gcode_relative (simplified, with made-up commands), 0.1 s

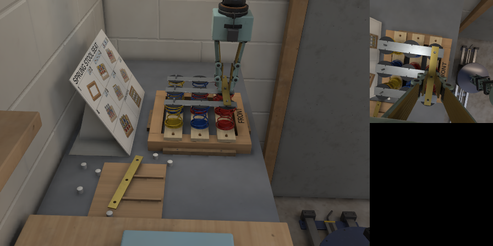R 597 -371 1014, 1 0 -100, -96 30 -1, 23. Base. Camera 1049 647 1575, -24 -80 -55, -96 28 2

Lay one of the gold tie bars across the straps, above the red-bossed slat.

G91 G1 X0.0 Y0.0 Z-1.0 A0.0 B0.0 C0.0 S0.0
